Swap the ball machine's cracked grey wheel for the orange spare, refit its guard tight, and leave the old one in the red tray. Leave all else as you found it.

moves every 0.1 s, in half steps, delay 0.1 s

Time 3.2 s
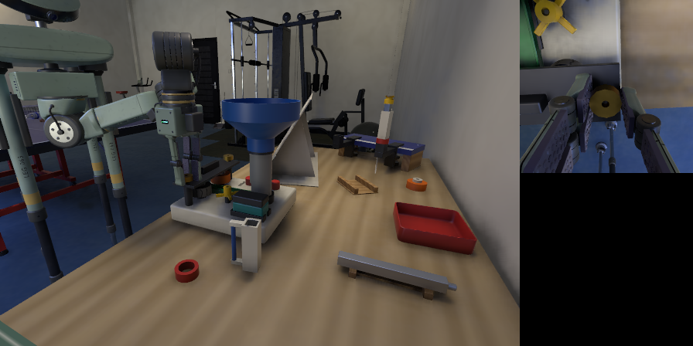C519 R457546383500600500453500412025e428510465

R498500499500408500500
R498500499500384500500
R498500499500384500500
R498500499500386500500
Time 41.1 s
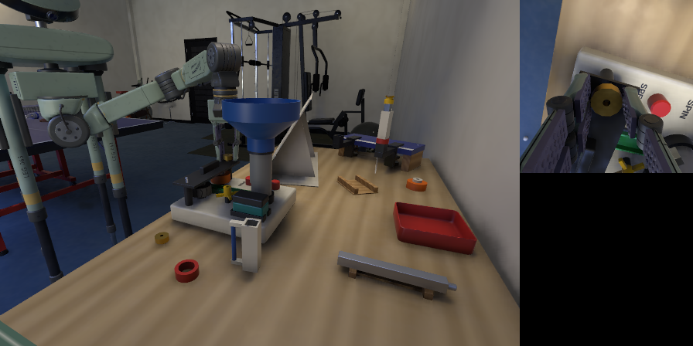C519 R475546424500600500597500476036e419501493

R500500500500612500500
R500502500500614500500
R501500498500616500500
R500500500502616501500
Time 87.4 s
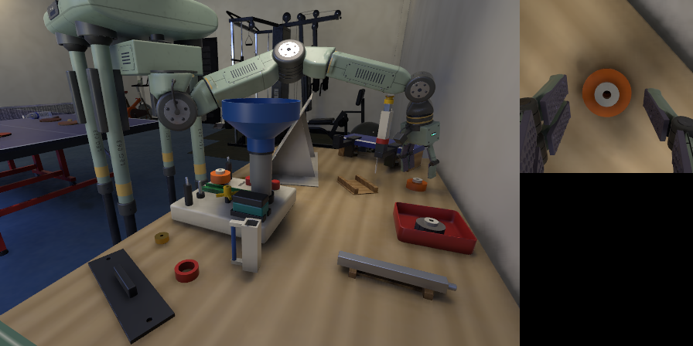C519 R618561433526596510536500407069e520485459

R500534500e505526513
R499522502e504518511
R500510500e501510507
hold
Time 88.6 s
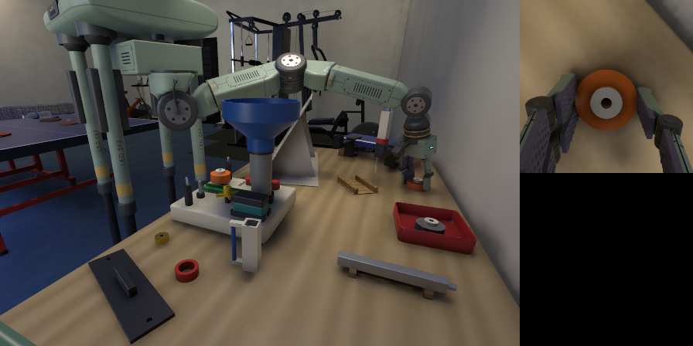C519 R618569433526596510536500407052e521492463

hold
R500500500500500500490
hold
hold
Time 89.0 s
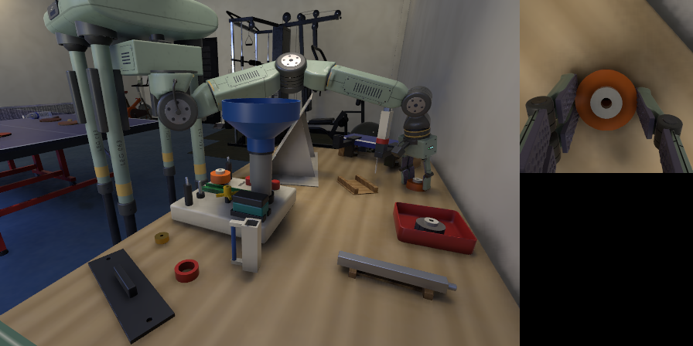C519 R618569433526596510536500407051e521492463

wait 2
R500494500
R498482499e499500506
R488462492499494502500e496494509
R476448486498486504500e493480505
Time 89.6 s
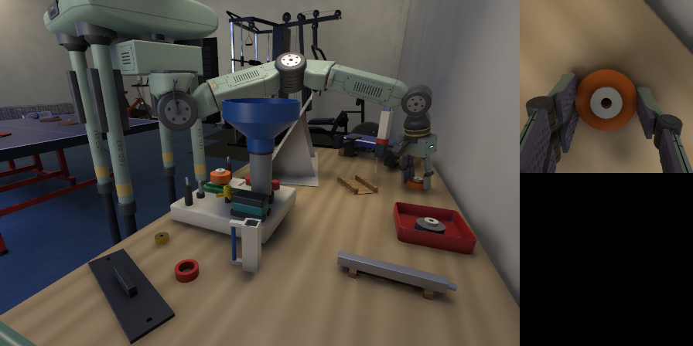C519 R618567433525596510536500407051e521492464

R463432475497476507500e490474502
R450420469495468511500e490470497
R443420466494464513500e491478500
R440418462492462512500e494488504
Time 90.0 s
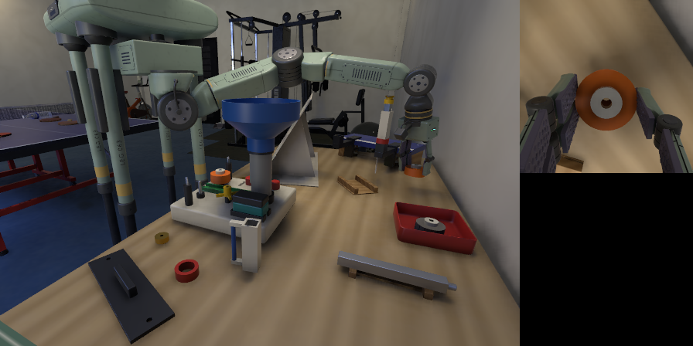C519 R609552428518598511553500415051e519486465

R440422464492462512500e497498507
R439420461489462513500e495488502
R440422462490462511500
R440422462490462511500
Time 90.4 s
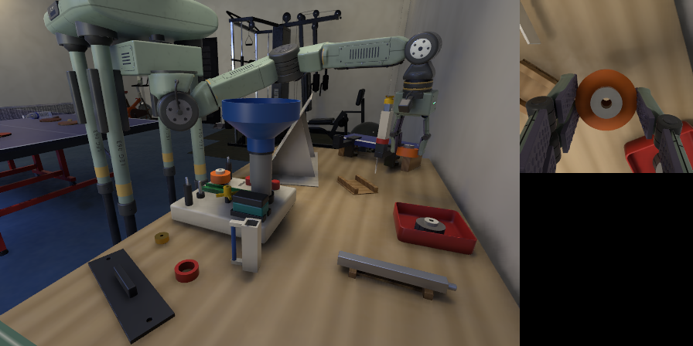C519 R597536420508599508574499432051e517482465

R437422461489462510500e488476501
R439422461488464507500e488480506
R447432468490472506500
R453440468493482505500
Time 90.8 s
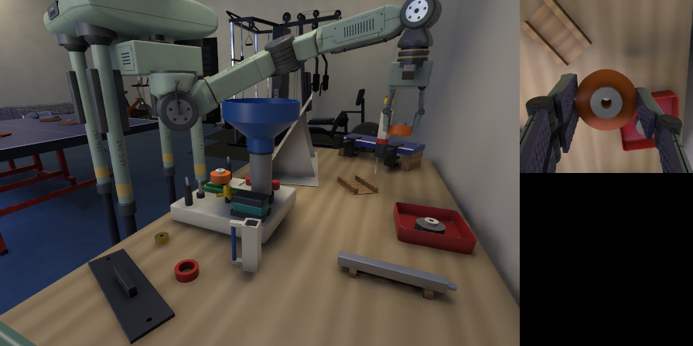C519 R584520412502600502589499454051e514477466

R471466482
R492488494499498502500
hold
hold
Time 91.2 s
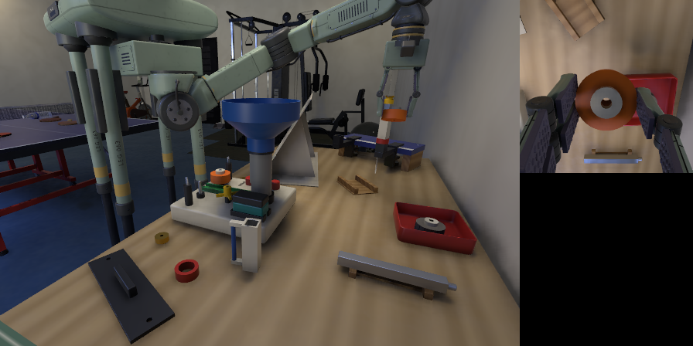C519 R579513409500600500591500459051e513475465

B499499500
B494497500
B485492500
R497498501 B474485500
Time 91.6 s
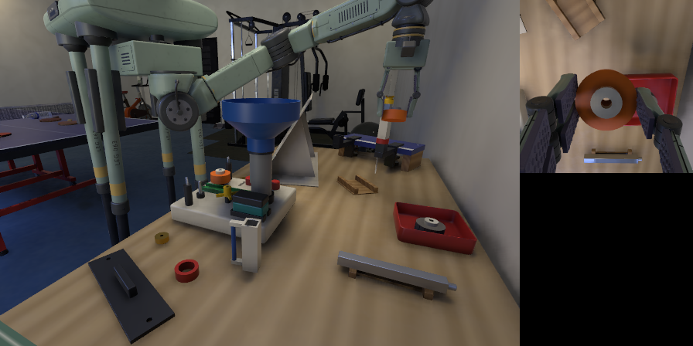C519 R578514409499600500591501459051e510475466

B464479500
B456474500
B449470500
B445468500
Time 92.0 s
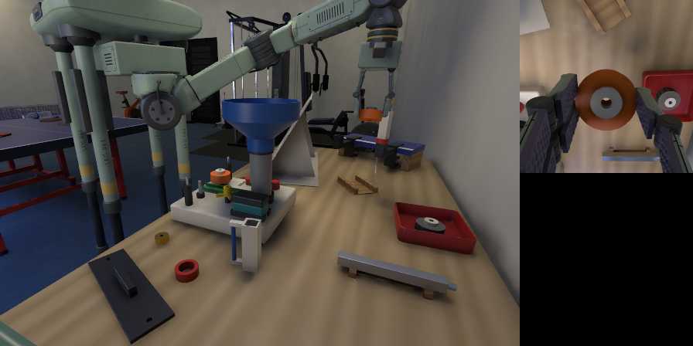C519 R560514413500600500591500459051e491475471

B442466501
B443467501
B445469500
B448470500
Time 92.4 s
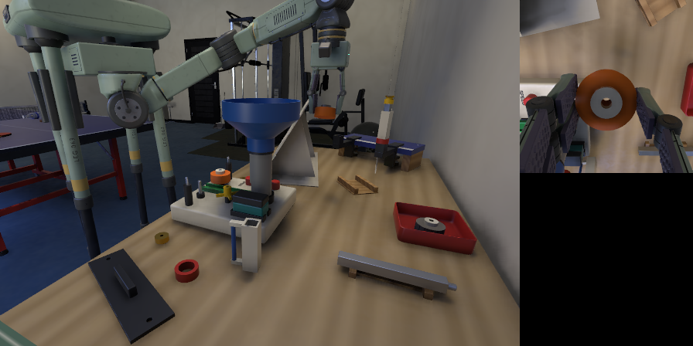C519 R533514420500600500591500459051e463475478

B454473500
B462478500
B472484500
B482490500
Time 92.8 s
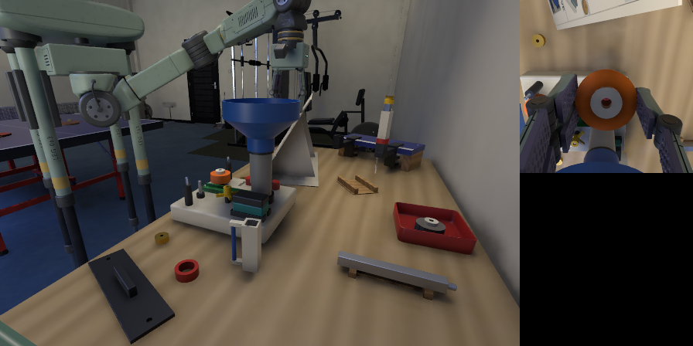C519 R512513425500600500591500459051e445475482

hold
hold
hold
hold
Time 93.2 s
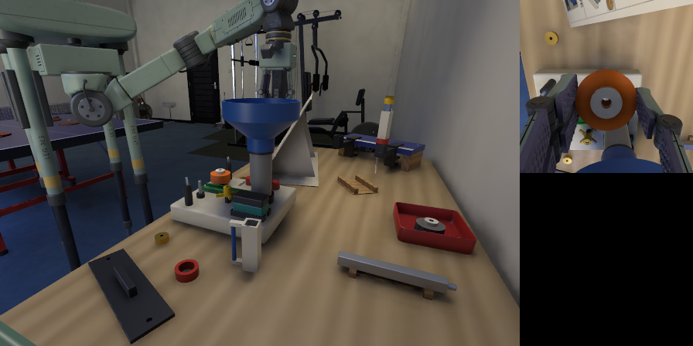C519 R509514426500600500591500459051e443475483

hold
hold
hold
R473506500e500510522
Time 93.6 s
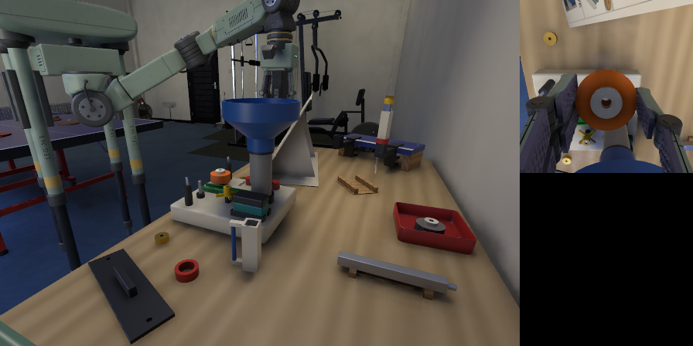C519 R509514426500600500591500459051e443475483

R445512500503500499500e490510544
R420518501508500497500e480502555
R404522496511500496500e484508552
R397528488511500496500e488512543
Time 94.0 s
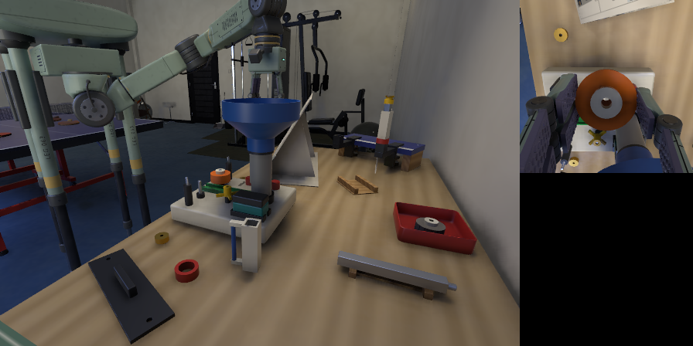C519 R497516426502600504591500459051e440476493

R393534482511500496500e499524530
R399536474512500499500e504518511
R404540465512500499500
R413544451511500496500
